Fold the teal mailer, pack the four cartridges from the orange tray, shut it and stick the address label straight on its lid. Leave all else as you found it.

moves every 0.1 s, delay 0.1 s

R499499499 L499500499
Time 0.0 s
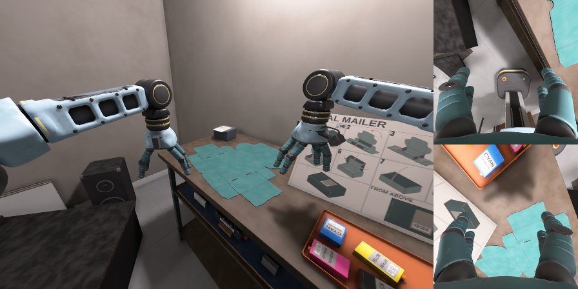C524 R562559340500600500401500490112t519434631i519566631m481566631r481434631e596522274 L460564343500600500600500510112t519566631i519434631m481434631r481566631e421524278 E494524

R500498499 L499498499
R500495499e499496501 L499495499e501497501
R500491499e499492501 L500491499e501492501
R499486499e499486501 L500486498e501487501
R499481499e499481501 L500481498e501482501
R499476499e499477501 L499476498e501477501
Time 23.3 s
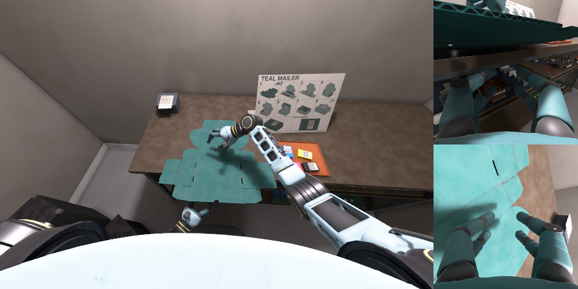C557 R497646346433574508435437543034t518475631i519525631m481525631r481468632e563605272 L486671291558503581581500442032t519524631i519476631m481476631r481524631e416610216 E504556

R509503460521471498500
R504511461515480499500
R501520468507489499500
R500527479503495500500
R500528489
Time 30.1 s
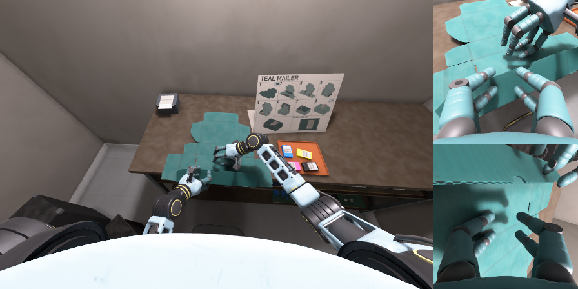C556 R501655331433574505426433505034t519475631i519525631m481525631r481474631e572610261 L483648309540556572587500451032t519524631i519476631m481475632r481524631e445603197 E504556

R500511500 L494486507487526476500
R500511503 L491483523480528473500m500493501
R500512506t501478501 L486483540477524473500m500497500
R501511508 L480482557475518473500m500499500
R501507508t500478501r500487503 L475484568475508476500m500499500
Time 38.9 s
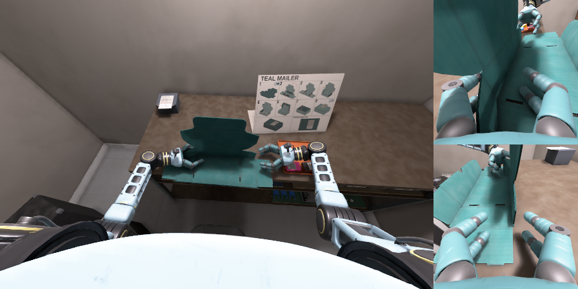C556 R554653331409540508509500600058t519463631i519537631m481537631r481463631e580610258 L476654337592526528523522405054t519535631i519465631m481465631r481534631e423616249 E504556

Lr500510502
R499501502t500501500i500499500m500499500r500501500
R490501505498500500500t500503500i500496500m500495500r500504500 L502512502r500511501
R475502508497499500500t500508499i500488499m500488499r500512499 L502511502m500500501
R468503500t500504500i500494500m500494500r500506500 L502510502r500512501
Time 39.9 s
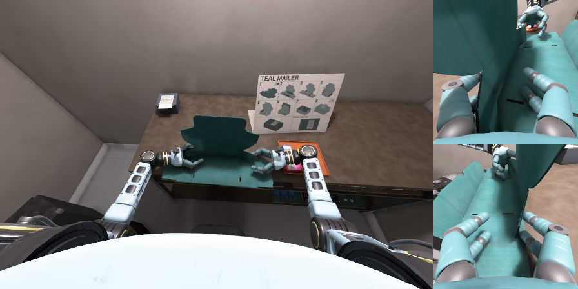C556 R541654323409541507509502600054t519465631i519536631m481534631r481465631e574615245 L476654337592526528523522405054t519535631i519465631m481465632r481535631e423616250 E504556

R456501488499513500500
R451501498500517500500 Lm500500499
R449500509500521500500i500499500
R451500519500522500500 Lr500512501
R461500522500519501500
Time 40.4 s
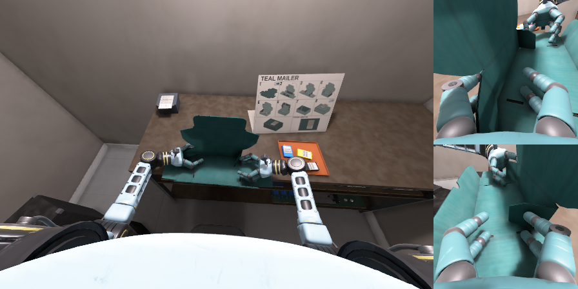C556 R526654320412542522525502597055t519465631i519536631m481535631r481465631e565618234 L476654337592526528523522405054t519535631i519465631m481465631r481535631e423616250 E504556

R476501519500513501500
R488501512500507500500i500500501
hold
R510501497500495500500i500501501
R527501485500485500500
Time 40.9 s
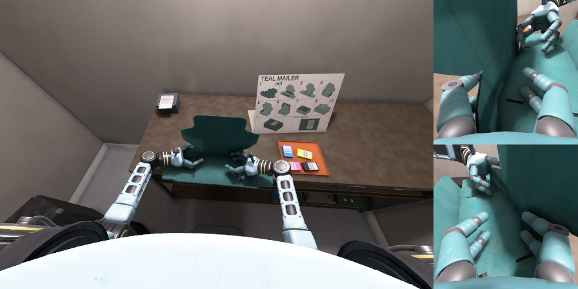C556 R516654326417542537542502591052t519465631i519533631m481535631r481465631e556619231 L476654337592526528523522405055t519535631i519464631m481465631r481535631e423616250 E504556

R548502480500477501500i500502500
R564501482500474501500t500501500i500499500m500499500r500501500 Lr500512501
R573500488500477501500t500503500i500495499m500495500r500505500
R575499494500483501500t500508499i500486497m500487498r500513498 Lm500500501
R568497488506493500500t500516497i500475493m500476494r500525494e530492504 Lr500513501
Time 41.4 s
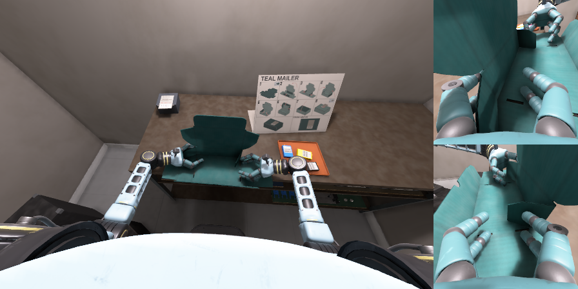C556 R533654319410541516518502598051t519466631i519533631m481534631r481466631e570617237 L476654337592526528523522405055t519535631i519464631m481465631r481535631e423616249 E504556

R556494476516502499500t500501500i500499500m500499500r500501500 Li500504500
R537496459523510500500t500497502i500507502m500506502
R518502444525515500500t500494502m500511503r500489503
R504510436523518502500
R496516433520519503500
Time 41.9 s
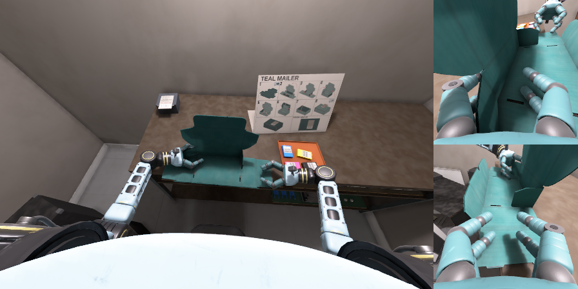C557 R552653308411538525520483597040t519471631i519527631m481527631r481473630e575616226 L476654337592526528523522405054t519535631i519465631m481465632r481535631e423616250 E504556

R487520434515520504500
R477523438510521506500
R476519453505518505500 Lm500501499
R482513472
hold
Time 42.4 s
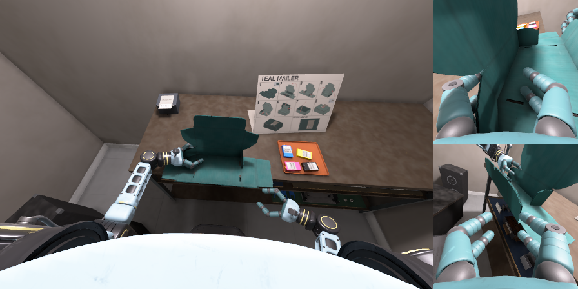C556 R547660284420525554545466582043t519471631i519529631m481529631r481471631e555610198 L476654337592526528523522405054t519535631i519465631m481465632r481535631e423616250 E504556

hold
hold
Lm500499500
Lr500514501
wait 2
R501501503 Li500503499
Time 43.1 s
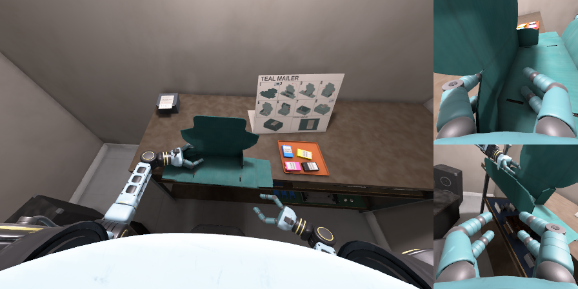C556 R545661281422524558549466580043t519471631i519529631m481529631r481471631e552608196 L476654337592526528523522405054t519535631i519465631m481465631r481535631e423616250 E504556

R501501504
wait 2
R500501502
Lm500499501r500515501
hold
R498501502 Li500503500
R485501503500500501500
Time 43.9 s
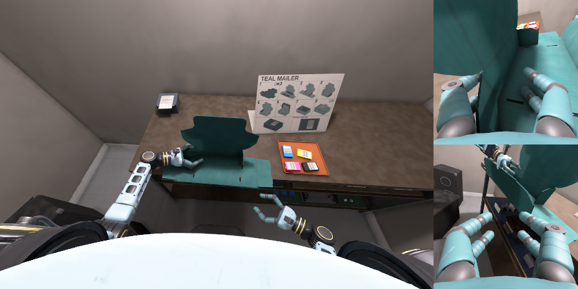C556 R545661282422524558549466580043t519471631i519529631m481529631r481471631e552608196 L476654337592526528523522405054t519535631i519465631m481464631r481535631e423616250 E504556

R472501506501500501500t500499500i500501500m500501500r500499500
R472498513 Lm500501500
R482494522500499499500t500497500i500503500m500503500r500497500
R495489531500496498500i500502500
R503486537499490496500t500496500i500504500m500504500r500496500e517515523 Lm500501499
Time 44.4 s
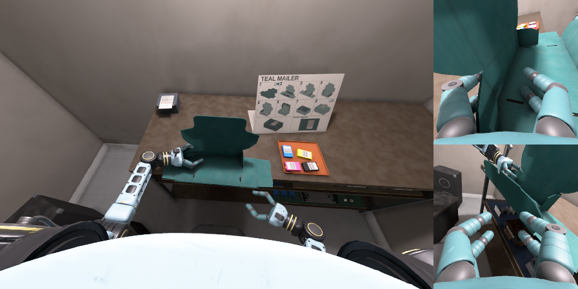C556 R537660285422523558549466580046t519469631i519531631m481531631r481469631e549608197 L476654337592526528523522405054t519535631i519465631m481464632r481535631e424616250 E504556

R503485539499484494500
R499485539499479491500 Lr500516501
R490488535499476490500i500504500
R481491528499475489500t500501500m500499500r500501500
R471495519499480491500m500499500r500501500
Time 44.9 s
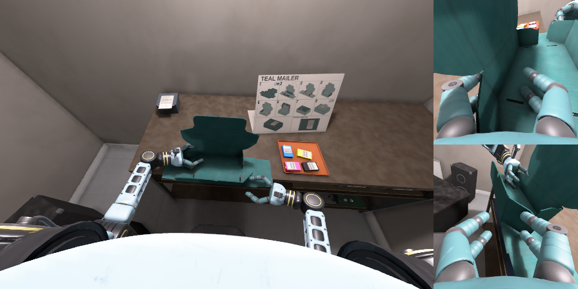C556 R536655299413532538525463589050t519466631i519532631m481534631r481466631e558614208 L476654337592526528523522405054t519535631i519465631m481465631r481535631e423616250 E504556

R463498510499486494500t500505500i500498500m500495500r500505500 Li500503500
R460501503498492497500t500507499i500489499m500489499r500511499
R460503499496497499500t500516496i500475494m500476494r500524494
R468503499493499500500t500524492i500462486m500465486r500536486 Lr500516500
R477503500490500500500t500515496i500477492m500478492r500522492
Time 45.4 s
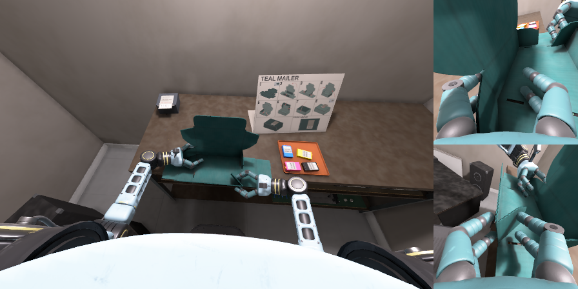C556 R522654301410538523508464593026t519478629i519519629m481519629r481480629e560617216 L476654337592526528523522405054t519535631i519465631m481465631r481535631e423616250 E504556

R487501504488500501500t500513497i500482493m500484494r500521492 Lm500499501
R492499506488500501500t500509499i500489497m500491498r500518494
R493499507491500501500t500510497i500488496m500490496r500519492
R493500507495500501500t500510496i500486494m500488495r500520491
Rt500511496i500483492m500487494r500521490
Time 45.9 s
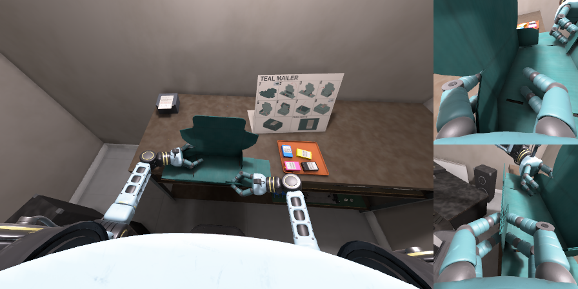C556 R518655301410541517508478597003t519488627i519507626m481505625r481488627e558617218 L475654337592526528523522405055t519535631i519465631m481464632r481534631e422616250 E504556

R495500506t500508497i500487494m500490496r500517493 Lm500501500
R505500505t500503499i500496498m500497498r500506498 Lr500517500
R518500504t500499500i500501500m500501500r500499500 L502511501m500501499
R531501500504500500500t500497500i500503500m500503500r500498500e510499498
R543501496508500500500t500500499i500500499m500500499r500501499 Lr500517500
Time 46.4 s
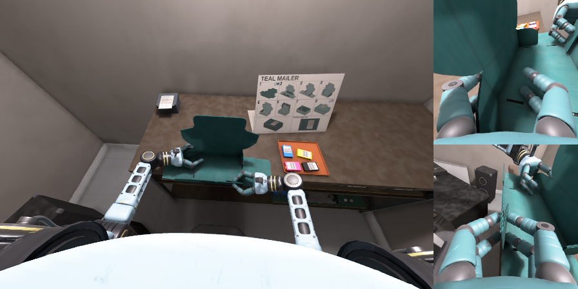C556 R521654301410540516508479597005t519487628i519508627m481505625r481486628e560617219 L476654337592526528523522405054t519535631i519465631m481465631r481535631e424616250 E504556

R549503490513500499500t500499500i500502500m500502500r500500499
R548503486514502500500t500495501i500507501m500509502r500496500
R537500485501509502500t500485503i500519504m500521505r500485503
R526495486485517507500t500491503i500513504m500516505r500491503
R520493485472523510500t500482502i500522503m500524504r500481502
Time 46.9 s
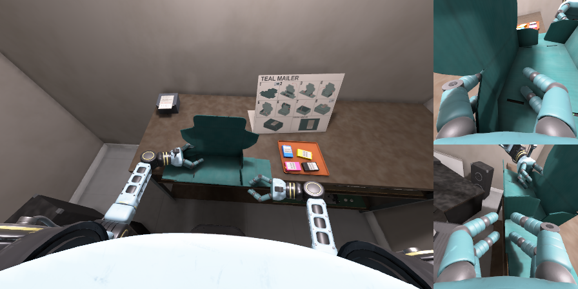C556 R538655297411538525513469594026t519477630i519519629m481517628r481479629e565616214 L476654337592526529523522405054t519535631i519465631m481465631r481535631e423616250 E504556

R520493482465526512500t500494501i500509502m500510502r500493501 Lm500499500
R523496476464526513500t500484500i500518501m500519501r500483501
R526501471465525512500
R529515466475518509500i500511500r500489500
R529531464m500506500 Lm500500501
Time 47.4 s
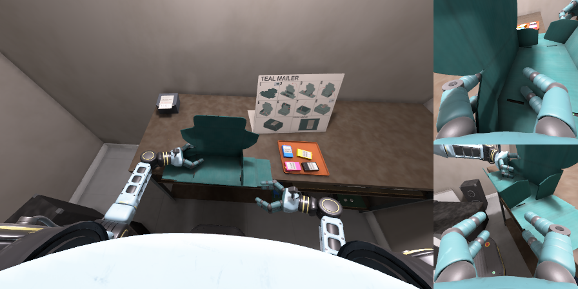C556 R546653288415538537546515588065t519459631i519540631m481540631r481460632e561612203 L476654337592526529523522405054t519535631i519465631m481465631r481535631e423616250 E504556

R522548472494504502500e503499499
R513556482e504506511 Lm500500501
R505545493
R501528498
hold
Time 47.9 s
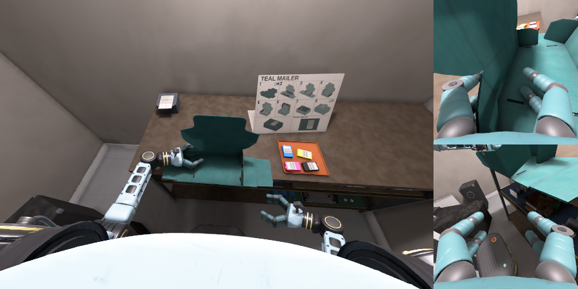C556 R553669279416538539550524583070t519457631i519543631m481543631r481457631e562611202 L476654337592526529523522405054t519535631i519465631m481465632r481535631e423616250 E504556

hold
Lm500500499
Li500503499
R501500505
R502500519
R503500534
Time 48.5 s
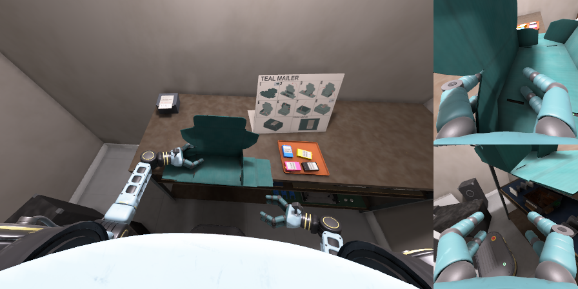C556 R553671279417539539550524583070t519457631i519543631m481543631r481457631e562612203 L476654337592526529523522405054t519535631i519465631m481465631r481535631e423616250 E504556

R503501542
R503499541 Li500503500
R503493530501500500500
R504484518502500498500
R502470509507499493500
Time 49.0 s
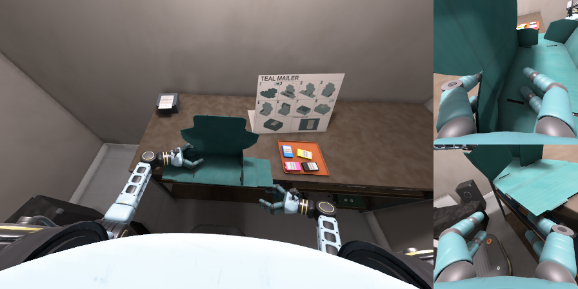C557 R554670292416539539550524583070t519457631i519543631m481543631r481457631e565615212 L476654337592526529523522405054t519535631i519465631m481465631r481535631e423616249 E504556

R499460505511497487500
R494456503515495482500 Lm500501500
R490458502517493480500 Lr500517501
R486462502518493478500 Li500503500
R482466502519493478500
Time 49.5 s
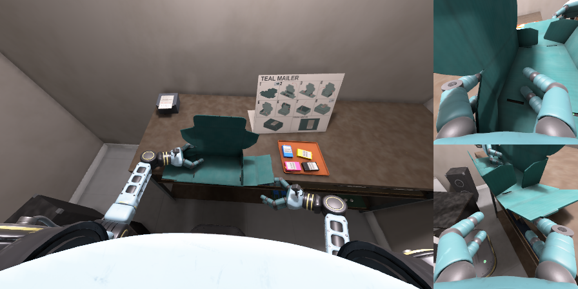C556 R553655293423548542548500588071t519457631i519544631m481543631r481457631e564613205 L476654337592526529523522405054t519535631i519465631m481465631r481535631e423616250 E504556

R477471504518494477500
R473476506517494476500t500498500i500501500m500502500r500498500 Lm500500501r500517500
R468482508516495475500e478489482
R465487510517495475500t500497500i500501500m500502500r500497500
R464492511516495475500m500502500r500498500
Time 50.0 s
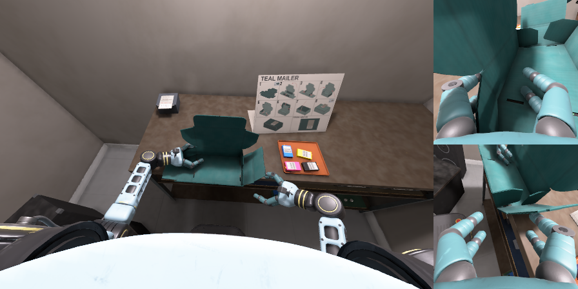C556 R544646295438561549535466587074t519456631i519546631m481545631r481455631e558608196 L476654337592526528523522405055t519535631i519465631m481465632r481535631e423616250 E504556

R465495513516494475500m500501500r500499500
R470499515514494475500 Li500504500
R476501516512494476500t500501500i500499500m500499500r500501500
R481502519511493476500t500505500i500493500m500493500r500507500 Lm500500499
R485502520509491476500t500509500i500487500m500487500r500513500
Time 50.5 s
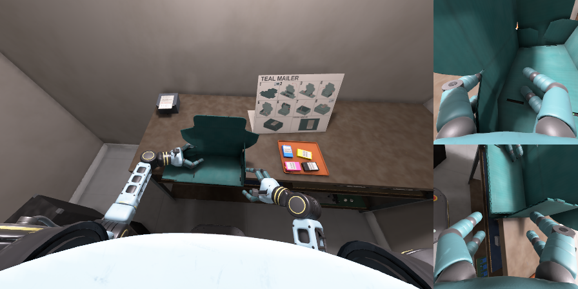C556 R532644300456569558512441580076t519454631i519546631m481545631r481454631e551606193 L476654337592526528523522405054t519535631i519465631m481465632r481535631e423616250 E504556

R486501522509488477500t500515499i500478498m500478498r500522498e496510516
R487501522507486478500t500499500i500501500m500502500r500498500
R486501521502485479500t500495500
R485501519496485479500t500494501i500508501m500510501r500491501 Lm500499500
R485501516490485481500t499496500i500507500m500506500r500495500 Lr500518499
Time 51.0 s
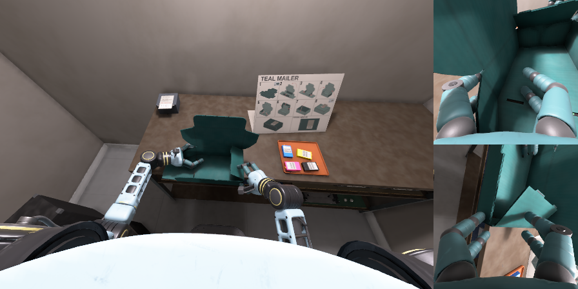C556 R527644307468574558480434573066t519458631i519540631m481539631r481461631e549609199 L476654337592526529523522405055t519535631i519465631m481465631r481535631e423616250 E504556

R486501514486484482500r500497500
R487502511484483484500i500504500
R489503509483482486500i500503501m500502500r500497500
R490505507483482487500
R490507506483482487500t500503501m500502500
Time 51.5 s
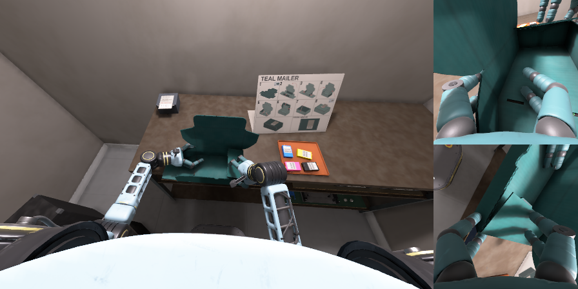C556 R522645310476589538451455575077t518453631i519546631m481542631r481457631e548616216 L476654337592526529523522405054t519535631i519465631m481465631r481535631e424616250 E504556

R492511506482484486500t500504501i500495500m500495500r500504500
R493516506482488485500t500508501i500488500m500490500r500510500
R496520504484492487500m500489499r500511499
R499522503488496490500t500509500i500490499m500489499r500510499 Li500504499
R501522502491499494500t500510500i500493499r500511499
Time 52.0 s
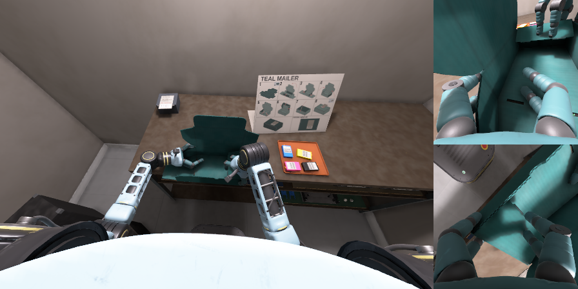C556 R520649311489598514432482571067t519454631i519537631m481538631r481460631e548618234 L476654337592526529523523405054t519535631i519465631m481465631r481535631e424616250 E504556

R502521501494500496500t500510500i500494500m500491500r500511500 Lr500518500
R502519501495500497500i500494500m500492500r500512499
R502516501496500497500t499509500i500494500m500492500r500512499 Lm500500501
R502512501497500498500t499509499i500495499m500492499r500513498
R501509502t499509500i500495499m500492499r500513499
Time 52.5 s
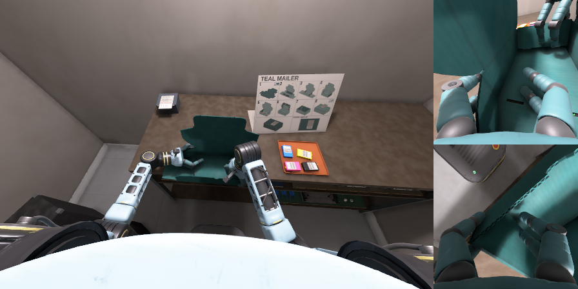C556 R520655310496600506431492572052t519460631i519529631m481531631r481466630e547618237 L476654337592526529523523405054t519535631i519465631m481464631r481535631e424616250 E504556

Rt499508500i500495499m500491499r500513499 Lm500501500
Rt499506500i500498500m500494499r500509499
Rt499502500i500505501m501500500r501504500 Li500503500
Rt499499500i500510501m501505500r501500500 Lr500518501
R500506503m501505501r501499501
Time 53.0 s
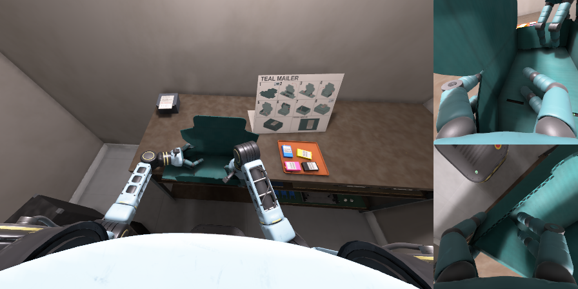C556 R521655310497600505431494572049t519462631i519527631m481529630r481468630e547618238 L476654338592526529523523405054t519535631i519465631m481465631r481535631e424616250 E504556

R501507502499500500500t499504500i500501500m501498500r501506500
R503508501498500500500t500512499i500487497m501486497r501518497
R504507500t500516498i500480495m501479495r501524494 Lm500500499
R504506500t500525495i500473491m501471491r501532490 Lr500519500
R503505500t499525495i500478492m501474492r501532490
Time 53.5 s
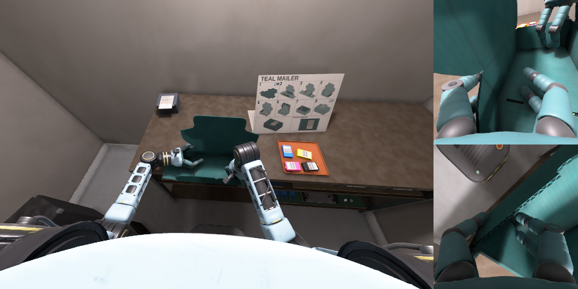C556 R521656309498600504431495572037t519466630i519519628m481522629r481472630e547618238 L476654337592526529523522405054t519535631i519465631m481465631r481534631e423616250 E504556

R502504501501500502500t499525494i500483493m501480493r501532488
R500503501502501503500t500521494i500489496m500482492r500529488
R500502501503501505500t500519494r500527488 Li500504500
R502501500503502511500t500518494i500496499m500483491r500527487 Lr500520499
R505501498502503517500t499518494i500495498m500481490
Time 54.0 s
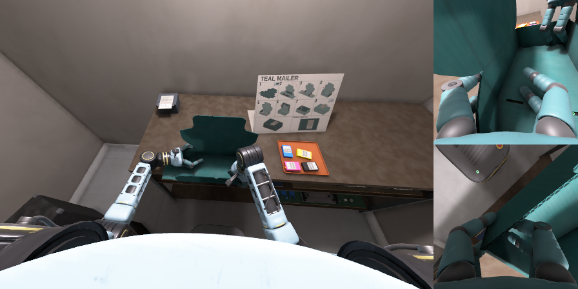C556 R523657308495600506431493572006t519478628i519500622m481510626r481483628e549618235 L476654337592526529523523405055t519535631i519464631m481465631r481534631e423616250 E504556

R504501498501503516500t499518494i500493496m500478488r500527486 Lm500499501r500520499
R503501499502502510500i500490494m500476486r500527486e499500486 Li500504500r500520499
R501502499510502501500t499517493i500487491m500472483r500526486
R500501499518501495500i500486490m500471481
R500501498523501492500 Li500503500
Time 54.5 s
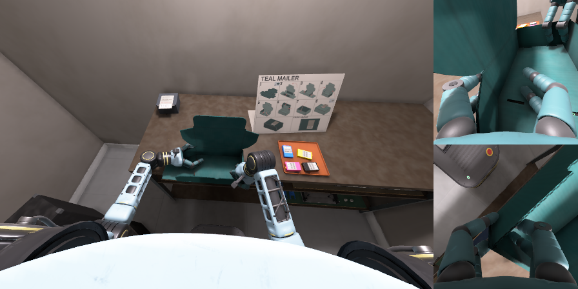C557 R524656306483598513433479571004t519482628i519502623m481513628r481486628e550618228 L476654337592526529523522405053t519535631i519466631m481464631r481535631e424616249 E504556

R499501499522501492500
Rt499515495i500485490m500469480
R500501502506501499500 Li500502500
R501503504492501504500 Lm500501500
R502504505481501509500
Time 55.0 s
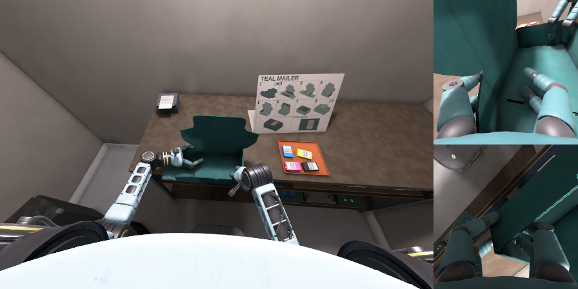C556 R524656306490595530431472567005t520482627i519503623m481513629r481487628e553617219 L476654337592526529523523405054t519535631i519465631m481464631r481535631e423616250 E504556

R502505505472501512500
R502506505469501514500t499514495i500484490m500472481 Lm500501499
R502506505471501514500
hold
R500505501504502499500t499515493i500487490r500523489
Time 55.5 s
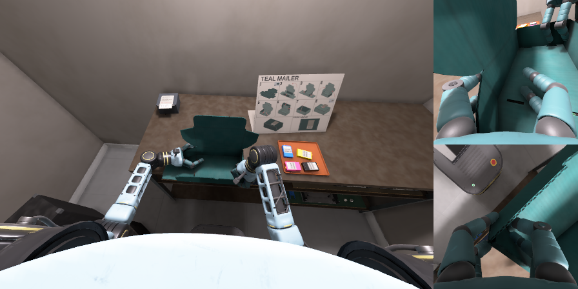C556 R524656307477597498434486573002t519482629i519500623m481513627r481488626e549618233 L476654338592525529524523406054t519535631i519465631m481466631r481535631e424616250 E504556

R499503498528503489500 Lm500499500
R499502497538503485500
R499501498536502487500t499515494i500489493m500469480
R498501499526501491500t498514495i500490495m500467476
R499502500517500494500 Lr500520500
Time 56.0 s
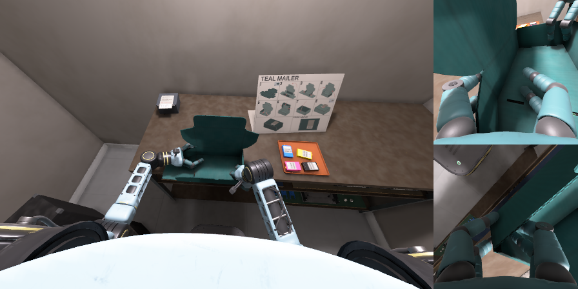C556 R524656306490595528432473568003t520483627i519501621m481514629r481488628e553618222 L476654338592525529524523406054t519535631i519465631m481465631r481535631e424616250 E504556

R499503502508501498500
R500504503501501500500e497499497
R500505504493501504500t498513496i501487492m501468476r501524486
R501506505485501507500 Li500502499m500499501
R501506505480501509500i501485491m501470479r501524486
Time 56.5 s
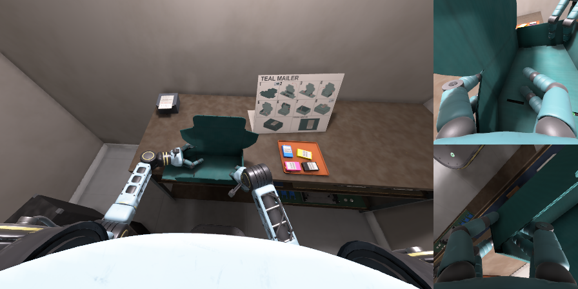C556 R524655306490595530431472567004t520482627i519502622m481513628r481487629e553617218 L476654337592526529523523405054t519535631i519465631m481465631r481535631e423616250 E504556

R501506505477501511500
R501507505476502511500
R501507505476502511500i501487490m501471481r501523488 Li500503500
R501507504478502511500
R501507504480502510500t499518492i500492494m500474486r500526486 Lm500501500
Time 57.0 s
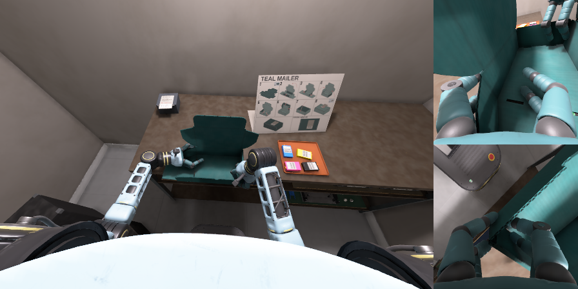C556 R524656307480598504433483573002t520481629i519499622m481513626r481487627e550618231 L476654338592526529523523405055t519535631i519464631m481464632r481534631e424616250 E504556

R501508503485502508500 Li500504500r500521500
hold
R499507502 Lm500501499
R499507502 Lr500522499
hold
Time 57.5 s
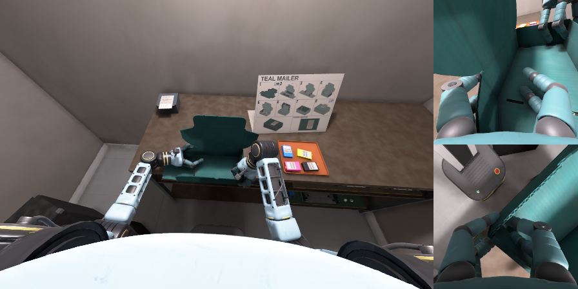C556 R524656307475596492434489574001t520483629i519501622m481514627r481488625e548618238 L476654338592526529523523405055t519535631i519464631m481465631r481534631e424616250 E504556

hold
R498506502502503501500t499514493i500493496m500475487r500522490 L502502502i500504500
R497505502508502498500t499512494i500495497m500477489r500520491 L500495504
R497504501508502498500t499511495i500497498m500478490r500518493 L489493507m500499500
Rt499510496i500498499m500479491r500517493 L474492508
Ri500499499m500480491 L454492509r500509499
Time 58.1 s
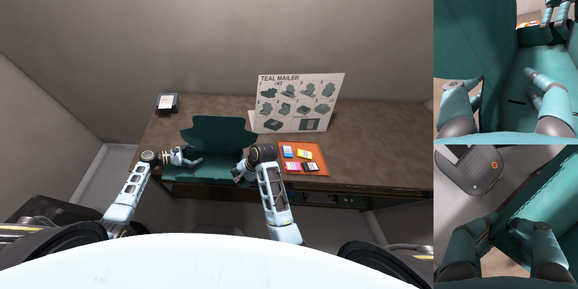C557 R524655306478598499433485573002t520483628i519501622m481514628r481488626e548618234 L475653338592527529523524406053t519535631i519467631m481465631r481550631e423616249 E504556

Rt499509497r500516494 L442489507501499502500t500499500i500504500m500502500r500506499
R500504500m500481491 L444479497500500509500t500494499i500509498m500509499r500490501
Rt499508497i500498500r500515494 L457467484500501518500t500502500i500496500m500498500r500483500
L481456471505503525500i500493500r500483500
L505449464512504526500t500506501i500490501m500492501r500490500
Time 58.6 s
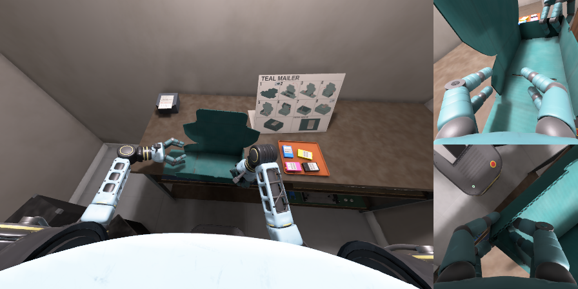C557 R524656306478597500434485574003t520484628i519503623m481514628r481488626e549618233 L456645337588537529520527406048t519534631i519470631m481468630r481545631e413612247 E504556

L530449464518507524500
L546452469523509520500t500503500i500496500m500496500r500499500
L558458477525512516500m500498500
L565465484527515512500t500502500i500498500m500498500r500501500
Rt499507497m500482492 L570472490527517509500t500501500
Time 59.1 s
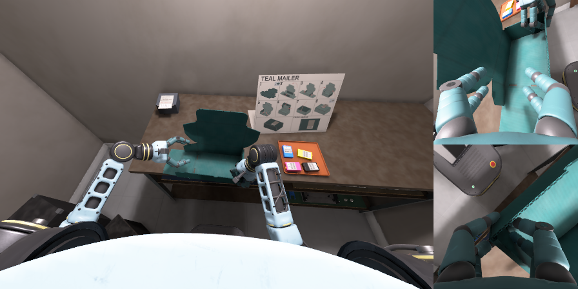C557 R524656307477597500434484574003t520484628i519503623m481514628r481488626e549618233 L468628325577554533499553415062t519539631i519461631m481461631r481539631e404608235 E504556

L573479495527518507500t500502500i500498500m500498500r500502500
L575485500527519505500
L575491504527520503500t500502500i500498500m500498500r500502500
L575498507527520501500r500502500
L575504509527521499500t500502500i500498500m500498500r500502500
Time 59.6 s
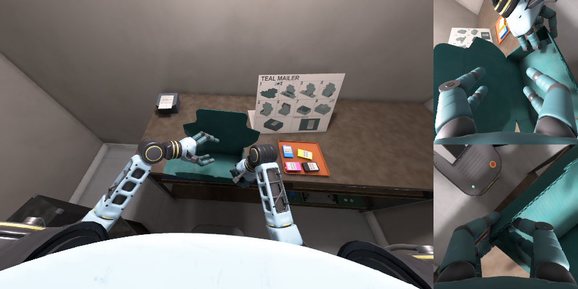C557 R524656307477597500434484574003t520484628i519503623m481514628r481488626e549618233 L496621324581549533476578443066t519541631i519459631m481459631r481541631e410612242 E504556

L574510510527522497500r500502500e538508534
L572515511526523496500e539505535
L565519511525523493500e538502533
L556522510523521492500
L538523507516516493500
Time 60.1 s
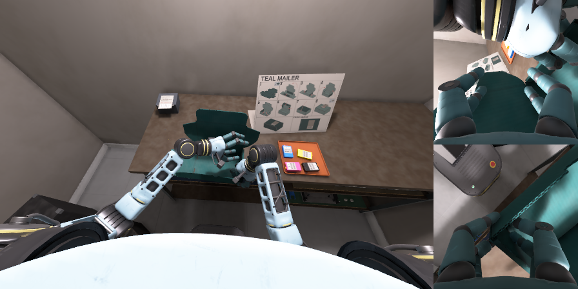C557 R523656307477597500434484574003t520484628i519503623m481514628r481488626e548618233 L523625328591535522469593482069t519543631i519458631m481458631r481542631e424615256 E504556

L521523504
L509521501
L503518500
L501515500
L500513500
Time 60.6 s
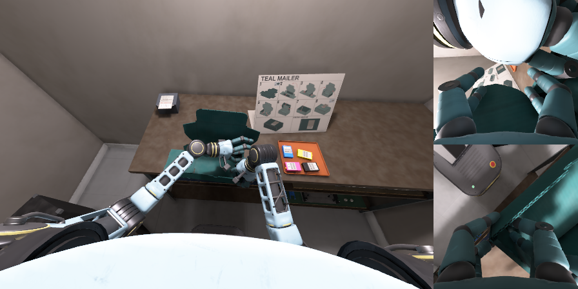C557 R523656307477597500434484574003t520484628i519503623m481514628r481488626e548618233 L531633329595528515473596495069t519542631i519458631m481458631r481542631e432615260 E504556

L501512500
L501511500t500505500r500505500
Lt500509500r500508500
L502508500t500511500r500511500
Lt499514500r500513500
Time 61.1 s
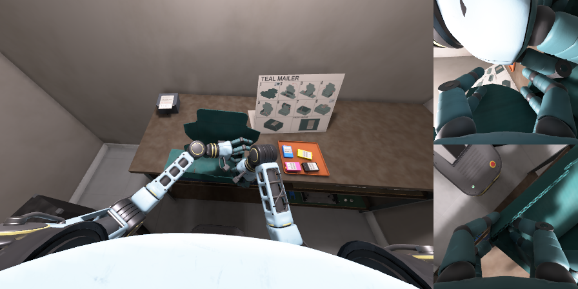C557 R524656307477597500434484574003t520484628i519503623m481514628r481488626e549618233 L531635329595528515472596495061t519534631i519458631m481458631r481535631e432615261 E504556

Rt499506498i500496499 Lt499515500r500515500
Lt499517499r500516499
Lt500518499r500517499
Lt500519499r500519499
Lt500520498r500519499
